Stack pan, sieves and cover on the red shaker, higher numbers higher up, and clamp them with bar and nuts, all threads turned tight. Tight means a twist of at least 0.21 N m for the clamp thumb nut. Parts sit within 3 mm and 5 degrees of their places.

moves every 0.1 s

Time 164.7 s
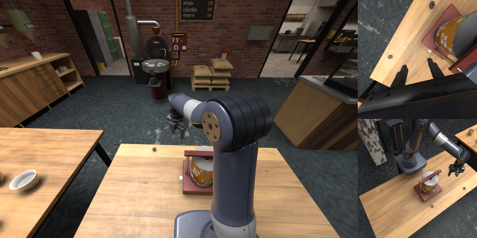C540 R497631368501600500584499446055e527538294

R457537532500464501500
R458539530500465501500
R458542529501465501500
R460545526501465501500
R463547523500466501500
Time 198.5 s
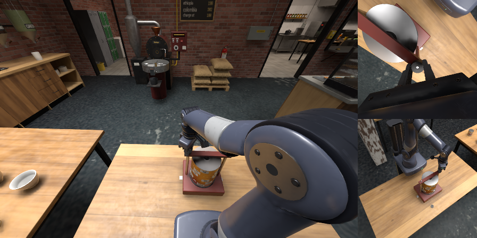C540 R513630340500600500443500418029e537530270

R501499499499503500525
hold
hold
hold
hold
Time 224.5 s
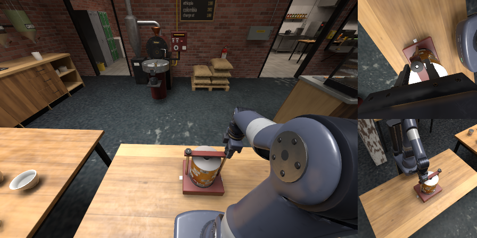C540 R562629338501600500494500400041e543530267

R501500500500441501500
R501500499500440500500
R500499499500440500500
R500500500500440500500
R500500500500440500500
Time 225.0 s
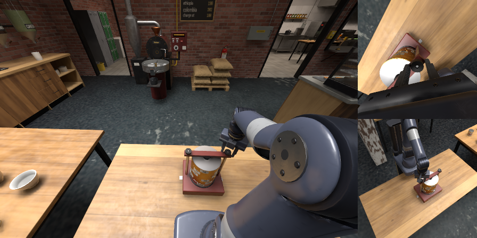C540 R562629338500600500588500452041e543530267

R500500499500442500500
R500499499500441500500
R501500500500440500500
R501500500500440500500
R500500500500440500500
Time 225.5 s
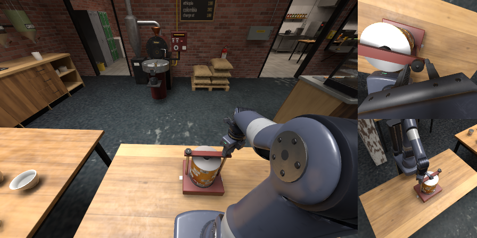C540 R562629338500600500581500559041e543530267

R500500500500441500500
R500500500500441500500
R501499500500440500500
R501499499500441500500
R500500499500440500500
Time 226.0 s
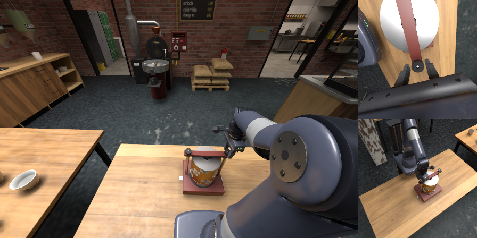C540 R562629338500600500482500598041e543530267

R500500500500449500460
R500500500500491500500
R501500500500534500500
R501500499500556500500
R500500499500561500500
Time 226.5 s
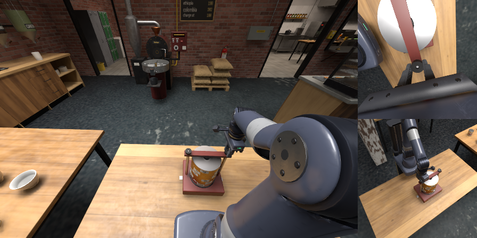C540 R562629338500600500510500599029e543530267

R500500499500559500500
R500500499500559500500
R500500499500560500500
R500500498500559500500
R500500498500559500500
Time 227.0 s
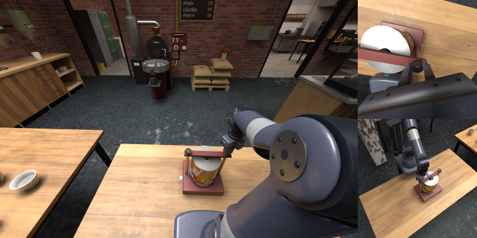C540 R562629338500600500594500534029e543530267

R500500498499560500500
R500500498499560500500
R500500498500559500500
R500500498499560500500
R500500498499560500500
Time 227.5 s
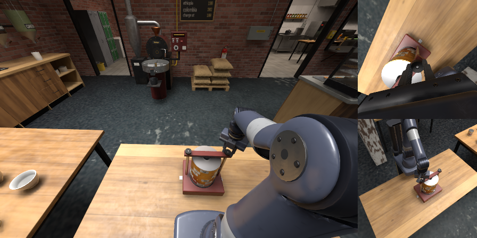C540 R562629338500600500571500430029e543530267

R500500498499560500500
R500500498499559500500
R499500498499560500500
R499500499499561500500
R499500499499560500500
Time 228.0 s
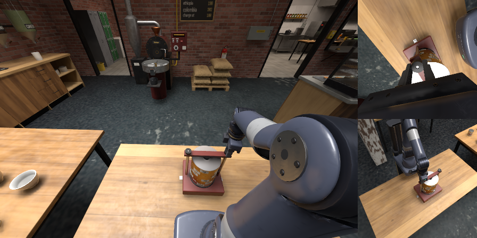C540 R562630338500600500466500406029e543530267

R499500499499559500500
R500500499499558500500
R500500499500559500500
R500500499500559500500
R500500499500556500500
